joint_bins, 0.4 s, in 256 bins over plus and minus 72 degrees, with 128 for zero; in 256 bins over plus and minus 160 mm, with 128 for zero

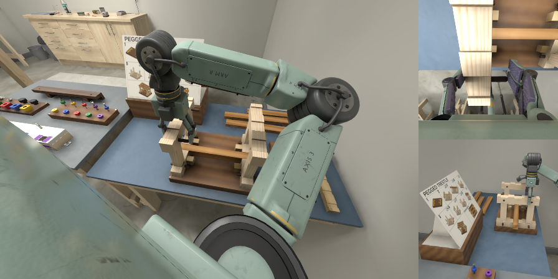R joints 11 108 -66 119 -62 101 93, 446 298 230, 0 -1 -100, 36 -93 1, 79. Torso joints 607. Base. Head 31 49. Camera 223 41 574, 56 34 -75, 52 -85 0

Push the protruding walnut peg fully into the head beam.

127 129 128 127 128 128 128 150 128 128 128 128 128 128
